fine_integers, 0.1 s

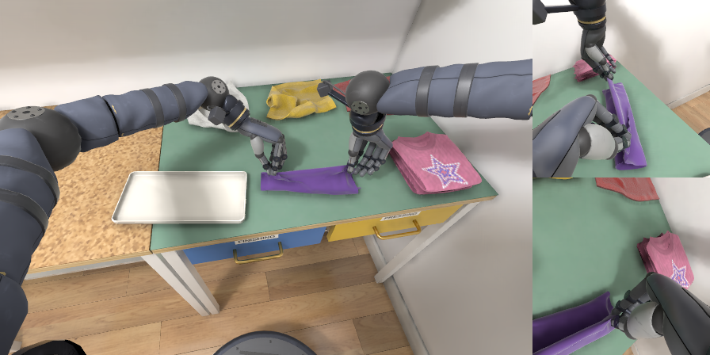R 549 -170 866, -30 14 -94, 65 -69 -31, 0, tips 15 39 125, 20 52 126, 4 48 126, -12 47 122, -27 49 109. L 530 27 857, -40 -18 -90, -16 98 -13, 0, tips 14 -43 125, 20 -50 125, 4 -52 127, -13 -47 122, -27 -49 109. Base. Head 5 52. Camera 125 6 1345, 61 5 -79, 9 -100 0
54922,-16971,86606,-26641,-10893,3336,0,1466,3947,12518,2031,5203,12601,412,4830,12614,-1226,4712,12187,-2711,4897,10902,53046,2727,85738,1837,-27038,2184,0,1411,-4266,12474,2017,-4966,12539,406,-5217,12661,-1284,-4689,12191,-2724,-4911,10892,0,0,0,863,9064

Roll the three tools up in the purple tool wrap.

55672,-16904,85910,-26511,-10648,3907,0,1706,6335,11550,1955,3740,11986,461,4151,12263,-1226,4706,12188,-2718,4890,10901,53715,2883,85139,1847,-26774,2176,0,1744,-6466,11561,1952,-3771,12041,475,-4305,12213,-1284,-4682,12192,-2730,-4905,10892,-4,0,-3,854,9059
